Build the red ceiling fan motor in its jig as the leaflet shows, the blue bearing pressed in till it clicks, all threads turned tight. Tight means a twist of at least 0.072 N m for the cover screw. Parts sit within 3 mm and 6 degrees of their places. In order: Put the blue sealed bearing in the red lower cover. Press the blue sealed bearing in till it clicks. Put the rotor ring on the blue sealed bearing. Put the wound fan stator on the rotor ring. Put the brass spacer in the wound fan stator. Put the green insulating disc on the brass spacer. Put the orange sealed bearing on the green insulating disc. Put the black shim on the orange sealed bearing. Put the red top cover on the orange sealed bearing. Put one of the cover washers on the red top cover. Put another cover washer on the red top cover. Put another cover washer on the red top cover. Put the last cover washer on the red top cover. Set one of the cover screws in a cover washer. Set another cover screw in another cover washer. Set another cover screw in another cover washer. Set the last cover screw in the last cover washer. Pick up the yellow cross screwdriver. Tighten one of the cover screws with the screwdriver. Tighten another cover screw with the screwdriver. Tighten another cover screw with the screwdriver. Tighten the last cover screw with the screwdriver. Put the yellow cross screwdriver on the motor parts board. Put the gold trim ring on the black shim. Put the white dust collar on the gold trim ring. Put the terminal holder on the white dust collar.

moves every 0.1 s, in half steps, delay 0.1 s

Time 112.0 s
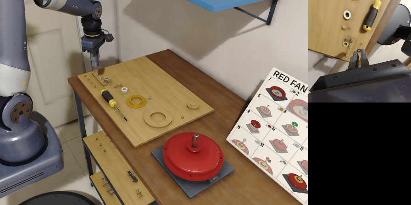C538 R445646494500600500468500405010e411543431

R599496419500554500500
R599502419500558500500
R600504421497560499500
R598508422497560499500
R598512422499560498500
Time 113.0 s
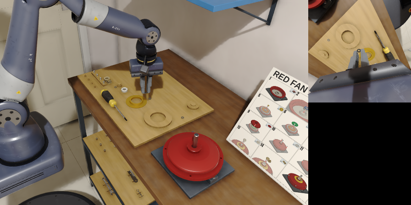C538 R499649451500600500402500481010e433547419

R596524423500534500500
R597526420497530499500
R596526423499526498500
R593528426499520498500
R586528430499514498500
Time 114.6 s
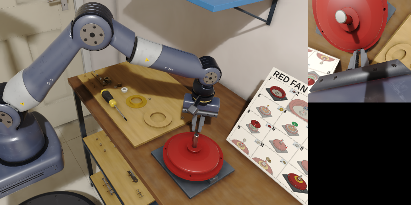C538 R541661417500600500402500519010e463568409

hold
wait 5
R500512509
R501526515
R500532513
R497526504
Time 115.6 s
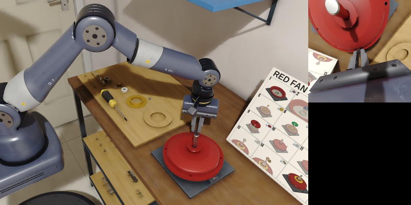C538 R541665420500600500402500519010e464569410

R497516499
hold
hold
R497500499500500500508
hold
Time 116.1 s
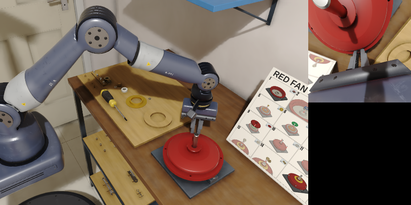C538 R541667420500600500402501519015e466571410

hold
R497500499
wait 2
R497482499
R495466503
R483460515500494500500
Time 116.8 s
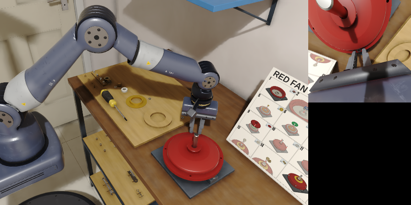C538 R541665420500600500402500519018e465570410

R465466532500486500504
R441474557500472500500
R421482576500458500500
R410490585500444500500
R408494586500432500500
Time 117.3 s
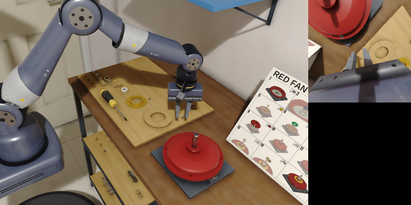C538 R527658434500600499400500494022e455561415

R412498584501420502500
R416502580501412502500
R420504578503406501500
R423504575503406501500
R425506571500408500500
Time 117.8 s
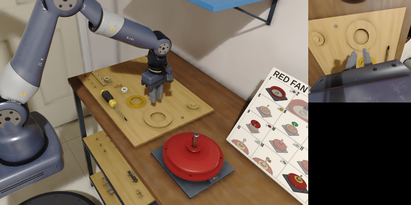C538 R504659457500600500435500424022e442553424

R424508572500408500500
R419508576501410502500
R415510581501414502500
R414516584503424501500
R414520584503436501500
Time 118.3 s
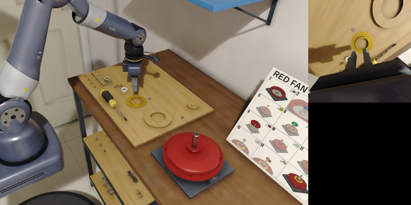C538 R482662478500600500514500401022e433551433

R416522580500450500500
R423526575500462500500
R445528553501480502500
R468526531
R485514511
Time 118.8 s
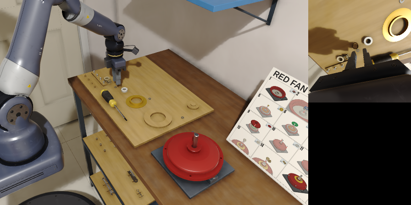C538 R463669497500600499548499412022e426554445

R496504502
hold
R501498497
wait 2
R501498497
R502498495
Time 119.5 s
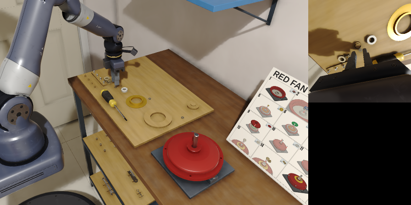C538 R462670498500600500548500412022e426555446

hold
hold
hold
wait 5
R493512495
R488524493
